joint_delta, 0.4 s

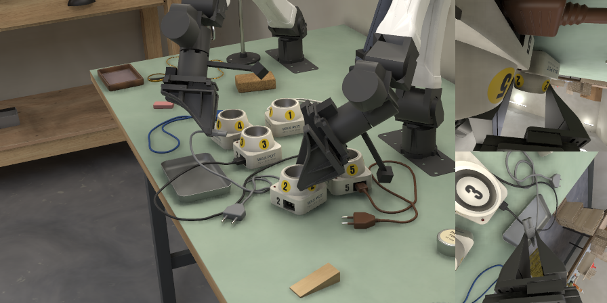R joints 47 51 52 40 84 76, 438 187 884, 34 52 -79, 33 71 62, 17. L joints -37 -19 152 7 43 -40, 336 376 851, 80 -32 -51, 36 93 -1, 62. Camera 801 1421 1470, -27 -85 -44, -94 34 -7

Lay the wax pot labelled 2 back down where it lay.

R467552445460446308490 L498498512474496515490
